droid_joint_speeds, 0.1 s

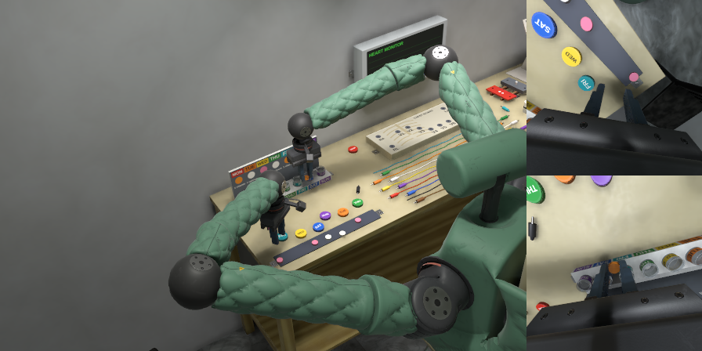R joints 118 31 -115 103 111 -76 83, 751 -62 79, -1 0 -100, 31 95 0, 20. L joints 128 50 -124 125 108 -74 85, 616 210 73, 0 0 -100, -33 95 0, 35. Torso joints 444. Base. Camera -366 1002 1279, 63 -49 -61, -68 -72 -12

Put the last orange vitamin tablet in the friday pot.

[-0.11, -0.11, 0.02, -0.27, -0.03, -0.09, -0.27, 0.86, -0.01, 0.19, -0.10, 0.19, -0.15, 0.01, 0.29, 0.68, 0.000, 0.000, 0.000, 0.00]
